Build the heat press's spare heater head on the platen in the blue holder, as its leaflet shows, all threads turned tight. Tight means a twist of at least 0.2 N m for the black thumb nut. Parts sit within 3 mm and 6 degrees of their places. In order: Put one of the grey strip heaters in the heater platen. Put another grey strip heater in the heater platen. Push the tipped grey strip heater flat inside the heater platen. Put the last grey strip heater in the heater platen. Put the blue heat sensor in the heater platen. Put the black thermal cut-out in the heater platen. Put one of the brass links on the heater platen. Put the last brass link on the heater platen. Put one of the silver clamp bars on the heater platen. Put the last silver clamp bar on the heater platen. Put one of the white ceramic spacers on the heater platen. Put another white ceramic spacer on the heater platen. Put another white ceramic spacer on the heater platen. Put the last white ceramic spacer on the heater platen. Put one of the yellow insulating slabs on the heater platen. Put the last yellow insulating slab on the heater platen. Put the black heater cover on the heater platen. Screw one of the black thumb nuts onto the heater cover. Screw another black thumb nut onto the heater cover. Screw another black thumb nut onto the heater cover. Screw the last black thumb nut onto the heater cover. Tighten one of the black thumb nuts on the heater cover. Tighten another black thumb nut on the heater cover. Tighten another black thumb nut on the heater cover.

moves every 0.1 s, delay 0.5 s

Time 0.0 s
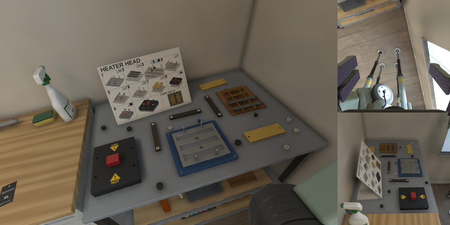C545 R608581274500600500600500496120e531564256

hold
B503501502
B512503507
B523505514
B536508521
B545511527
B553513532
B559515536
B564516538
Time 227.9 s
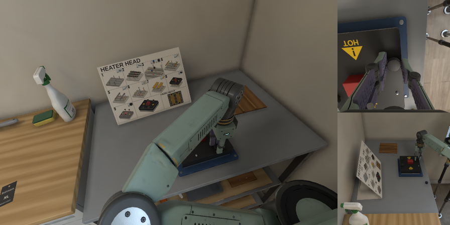C545 R531633336500600500536500407024e475579265

R500500500500561500500e499505503
R500500500500561500500e499504502
R500500500500560500500e500501501
R500500500500561500500e501498499
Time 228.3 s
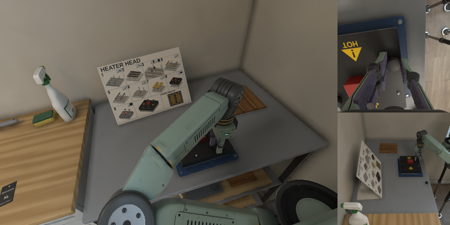C545 R531633336500600500490500401024e471590271

R500500500500561500500e501498499
R501500500500561500500e501499500
R501500500500561500500e500502502
R501500500500561500500e500501502
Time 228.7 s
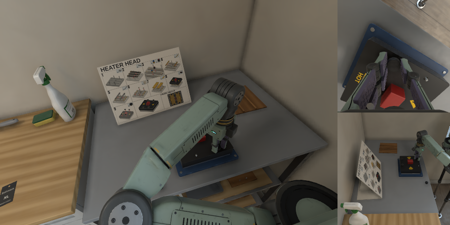C545 R531634336500600500416500446024e470592272

R501500500500561500500e501497500
R501500500500561500500e500499499
R501500500500561500500e500501501
R501500500500561500500e500502502
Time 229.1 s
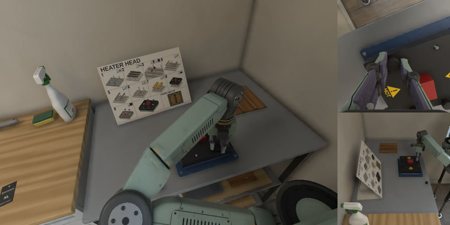C545 R531634336500600500402500521024e470592272

R501500500500562500500e500500501
R501500500500561500500e501497499
R500500500500560500500e501496498
R500500500500561500500e500501501
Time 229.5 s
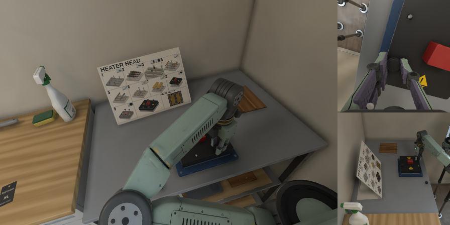C545 R531634336500600500465500594024e470592272

R500500500500560500500e500501502
R500500500500561500500e501498500
R500500500500561500500e501498500
R500500500500560500500e498507504
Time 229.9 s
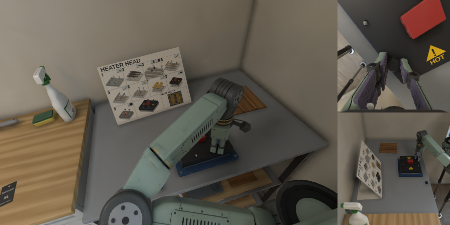C545 R531634336500600500542500591024e470592272

R500500500500557500500
R500500500500536500500
R500500500500514500500
hold
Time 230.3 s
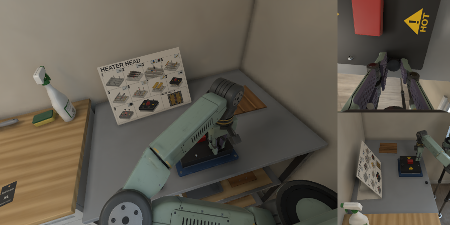C545 R531634336500600500597500523024e470592272

hold
R500500500500475500510e504482489
R500500500500450500507
R500499500500439500500
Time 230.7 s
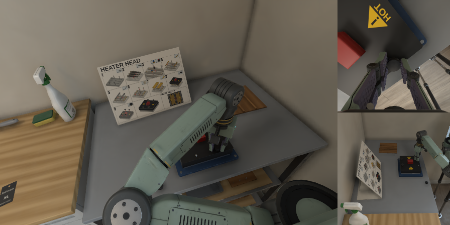C545 R531634336500600500586500450024e469598276

R500499500500439500500e513463480
R500500500500439500500e510473485
R500500500500439500500e504490494
R500500500501439500500e500501499
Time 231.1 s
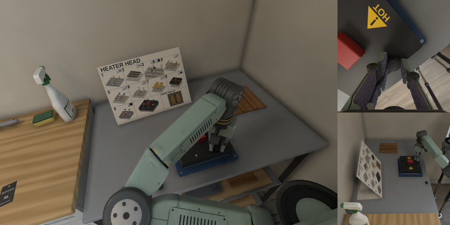C545 R531634336500600500596500472027e470592272

R500500500501438500500e499503500
R500500500500438500500e500499499
R500500500500439500500e501498499
R500500500500440500500e500501500
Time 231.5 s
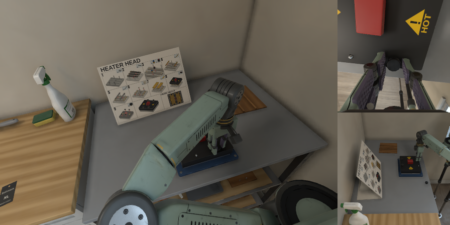C545 R531634336500600500588500547031e474581267

R500500500500440500500e498504501
R500500500500441500500e498503501
R500500500500439500500e501497499
R500500500500439500500e501496498
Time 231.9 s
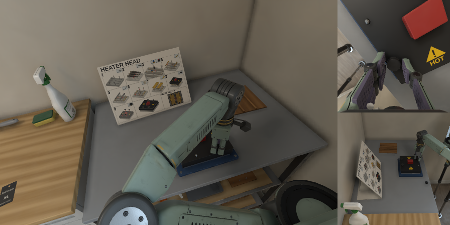C545 R531634336500600500517500599031e474581266

R500500500500440500500e500500500
R500500500500440500500e498504502
R500500500500438500500e498504502
R500500500500439500500e501498499
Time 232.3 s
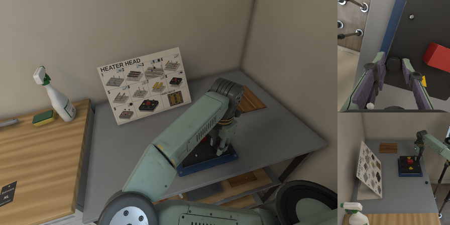C545 R531634336500600500426500567031e474581266

R500500500500438500500e502496498
R500500500500439500500e501499500
R500500500500440500500e499503502
R500500500500439500500e498505503
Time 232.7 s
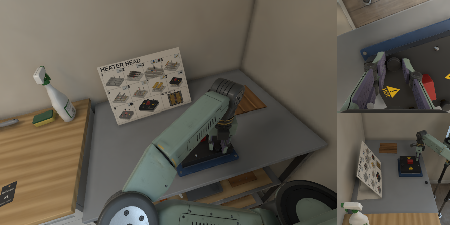C545 R531634336500600500401500485031e474582267

R500500500500440500488e503494498
R500500500500438500500e504491496
R500500500500446500500e502496498
R500500500500488500500
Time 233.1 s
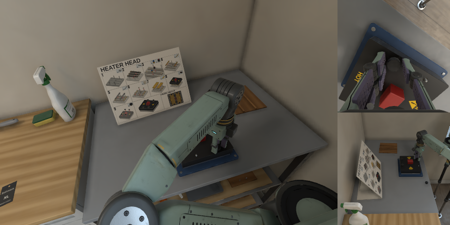C545 R531634336500600500451500413031e474581266

R500500500500535500500e488528514
R500500500500557500500
R500500500500561500500e491527515
R500500500500560500500e496514507
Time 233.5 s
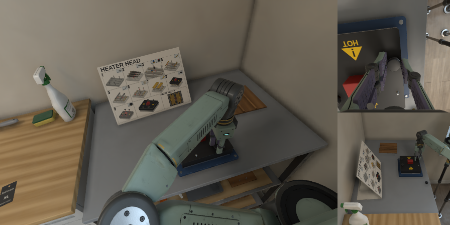C545 R531634336500600500536500407024e475580266

R500500500500561500500e500501500
R500500500500561500500e501498499
R500500500500561500500e501499500
R500500500500561500500e499503501
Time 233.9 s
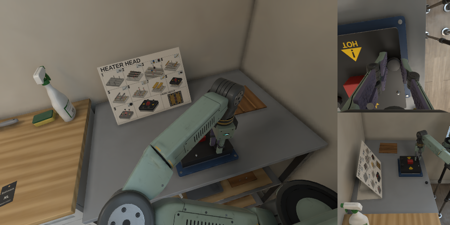C545 R531634336500600500490500400024e470591272

R501500500500561500500e500500500
R501500500500560500500e501497499
R501500500500560500500e500500500
R500500500500561500500e500501501
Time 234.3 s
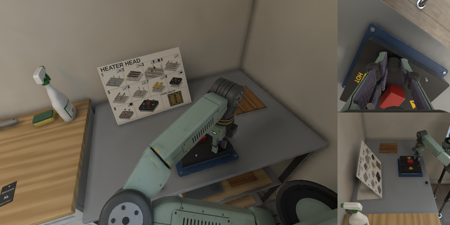C545 R531634336500600500416500446024e470592272

R500500500500560500500e501500501
R501500500500561500500e500500500
R501500500500561500500e501498500
R501500500500561500500e500501502
